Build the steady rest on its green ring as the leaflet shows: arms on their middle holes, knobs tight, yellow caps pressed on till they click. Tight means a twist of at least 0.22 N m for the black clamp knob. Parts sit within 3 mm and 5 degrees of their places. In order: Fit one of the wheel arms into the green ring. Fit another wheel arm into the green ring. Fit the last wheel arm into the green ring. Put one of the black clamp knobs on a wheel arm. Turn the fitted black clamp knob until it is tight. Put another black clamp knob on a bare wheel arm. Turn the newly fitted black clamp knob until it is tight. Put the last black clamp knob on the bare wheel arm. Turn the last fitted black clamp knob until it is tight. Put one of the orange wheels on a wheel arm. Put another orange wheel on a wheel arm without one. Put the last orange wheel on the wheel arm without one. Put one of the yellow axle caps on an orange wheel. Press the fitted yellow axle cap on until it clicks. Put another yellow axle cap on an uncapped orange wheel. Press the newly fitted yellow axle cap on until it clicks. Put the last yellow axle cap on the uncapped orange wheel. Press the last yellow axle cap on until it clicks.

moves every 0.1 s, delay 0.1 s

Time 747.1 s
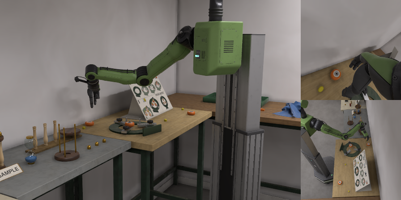C511 R419603744503600501492499600069t515504625i524589625m506589625r490540566e492559733

R533518457498487495500
R530514465498489495500
R523510474498492496500
R512505485498496498500
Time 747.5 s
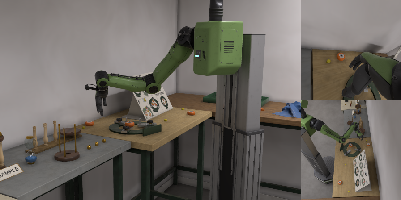C511 R433609728510600500474502597069t515504625i524589625m506589625r490540566e502570732

hold
hold
hold
hold
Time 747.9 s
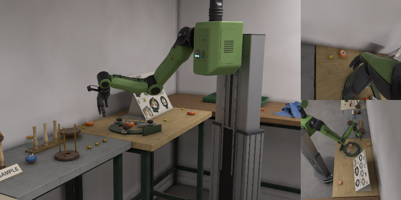C511 R435610726511599499472504596069t515504625i524589625m506589625r490540566e504572732

hold
B497500499
B490500494
B479500487
B467501479
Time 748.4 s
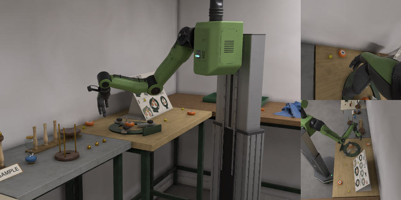C511 R436610727511599499473504596069t515504625i524589625m506589625r490540566e506572733

B457501473
R504499503 B448502469
B442502466
R501499500500500500500 B438502464
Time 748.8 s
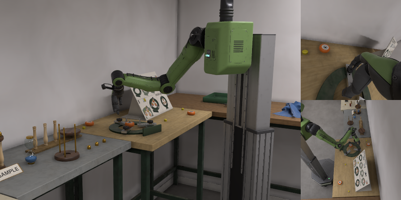C511 R457610746511599498480504598069t515504625i524589625m506589625r490540566e527572747

B435502463
B433503461
B435503463
B439502466
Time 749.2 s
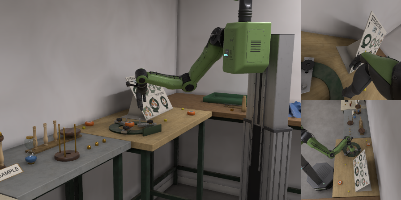C511 R491610773511599497491504600069t515504625i524589625m506589625r490540566e561572765

B444502470
B452502473
B461501479
B471501486
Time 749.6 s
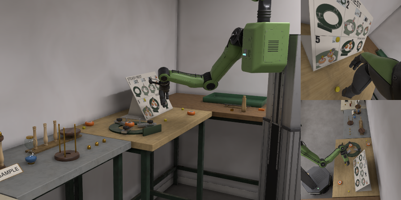C511 R524610793510599496501504600069t515504625i524589625m506589625r490540566e592572778

R498501498 B482501491
B493500495
R497501499 B500500489
B501500472
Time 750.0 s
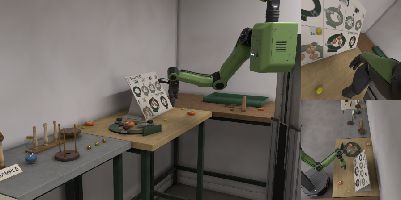C511 R536610798510599496504504600069t515504625i524589625m506589625r490540566e603572782

R500500502 B500500453
B500500441
B500500437
B500500440
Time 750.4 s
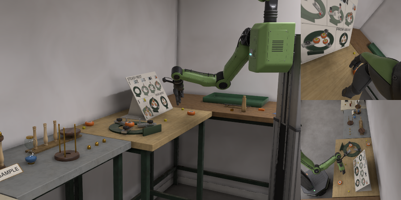C511 R548610813510599495516504599069t515504625i524589625m506589625r490540566e613572789

B500500450
B500500465
R500500499 B500500483
hold
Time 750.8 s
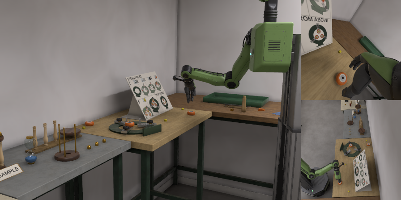C511 R567610829509599493531504595069t515504625i524589625m506589625r490540566e628572795

R499500499
hold
hold
hold
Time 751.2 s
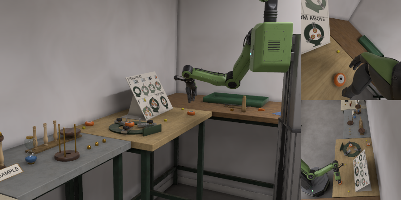C511 R568610829508599493532504595069t515504625i524589625m506589625r490540566e628572795

R505506501502501502500
R509513501504501505500
R510515501505501506500
R510513501504501506500
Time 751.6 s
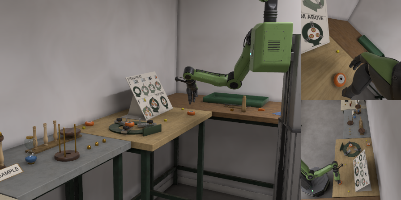C511 R569613829505600496532502595069t515504625i524589625m506589625r490540566e632573795

R506508501
hold
R499500500500500500500
hold
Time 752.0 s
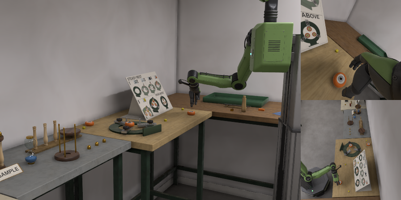C511 R572617830500600500533500594069t515504625i524589625m506589625r490540566e637574795

R500501500500499500500
R498507502500493500500
R495514504500485500500
R493525504500477500500
